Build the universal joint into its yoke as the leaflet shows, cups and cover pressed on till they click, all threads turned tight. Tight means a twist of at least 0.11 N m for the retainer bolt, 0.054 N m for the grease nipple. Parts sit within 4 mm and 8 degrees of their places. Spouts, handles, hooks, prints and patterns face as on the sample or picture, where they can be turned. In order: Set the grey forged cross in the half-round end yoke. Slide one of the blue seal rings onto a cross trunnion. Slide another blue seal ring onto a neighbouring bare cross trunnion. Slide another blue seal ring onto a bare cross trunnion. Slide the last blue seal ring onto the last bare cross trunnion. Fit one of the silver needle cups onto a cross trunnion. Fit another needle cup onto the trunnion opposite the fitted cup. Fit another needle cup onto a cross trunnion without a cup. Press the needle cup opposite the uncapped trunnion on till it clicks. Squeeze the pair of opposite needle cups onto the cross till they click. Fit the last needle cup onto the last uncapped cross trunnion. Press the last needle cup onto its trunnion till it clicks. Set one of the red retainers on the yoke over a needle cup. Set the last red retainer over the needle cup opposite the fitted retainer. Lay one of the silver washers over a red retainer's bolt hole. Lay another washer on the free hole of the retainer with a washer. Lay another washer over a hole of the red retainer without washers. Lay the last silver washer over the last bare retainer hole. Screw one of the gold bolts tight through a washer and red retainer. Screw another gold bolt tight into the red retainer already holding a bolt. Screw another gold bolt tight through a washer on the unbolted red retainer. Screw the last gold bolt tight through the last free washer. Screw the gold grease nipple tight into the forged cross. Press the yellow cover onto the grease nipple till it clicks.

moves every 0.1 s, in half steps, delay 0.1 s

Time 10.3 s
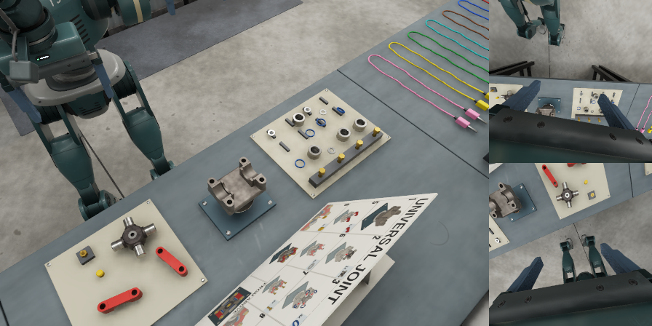C556 R432607352499600500412499453110e358563345 L481600419500600499588501547110e485562492

hold
R500494500 L500494500
R500480500e500482500 L500480500e500482500
R500464500e500464500 L500464500e500464500
R500452500e500454500 L500452500e500452500
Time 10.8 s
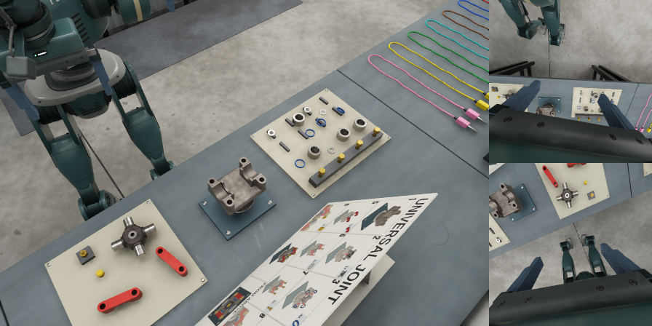C556 R432603352499600500412499453110e358560345 L481596418500600499588501547110e485559492

R500452500e500454500 L500452500e498454500
R500456500e500456500 L500458500e500456500
R500470500e498462498 L500472500e504464500
L500488500
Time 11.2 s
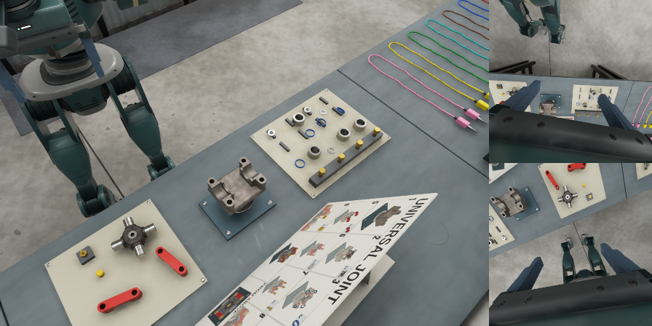C556 R432594352499600500412499453110e358551345 L481588419500600499588501547110e485550492

hold
hold
hold
hold
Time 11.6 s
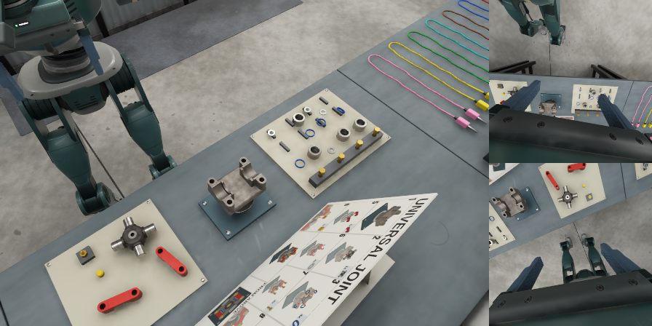C556 R432594352499600500412499453110e358550345 L481587419500600499588501547110e485549492

hold
B504504503
B509511507
B515518512
B520525516
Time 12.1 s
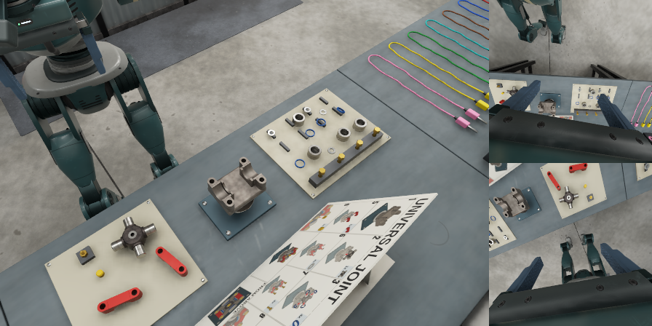C556 R436594352500600500413500451110e365550344 L484587419500600499587500549110e489549493

B524530520
B527533522
B529535523
B529536524
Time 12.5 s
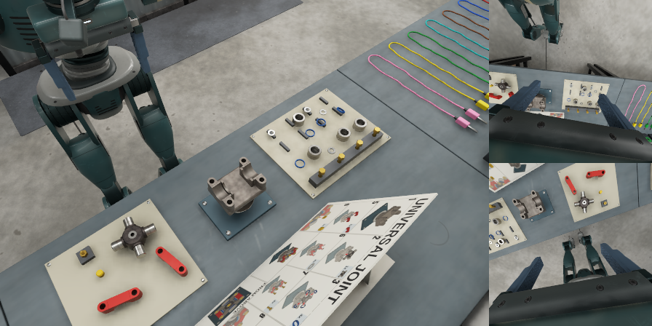C556 R458594352499600500416499446110e388550340 L501587422500600499584501554110e502549497

B529536524
B527534523
B525531520
B521526517
